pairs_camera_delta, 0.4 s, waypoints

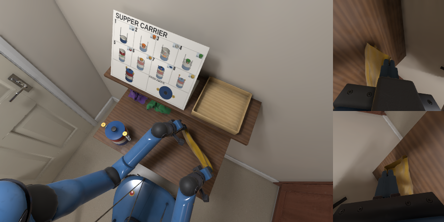R 219 306 836, 58 2 81, -67 58 47, 2. L 98 93 926, 58 2 81, 67 -58 -47, 2. Base. Camera 1037, 2 -40 -92

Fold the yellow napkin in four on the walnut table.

R: position x=+6 y=+5 z=-4 rotation rx=+1.5 ry=+8.1 rz=+6.3 | L: position x=+43 y=-10 z=+3 rotation rx=+1.8 ry=+8.1 rz=+6.1 grip=+1 | base forward=+0 left=+1 turn_left=+0.0
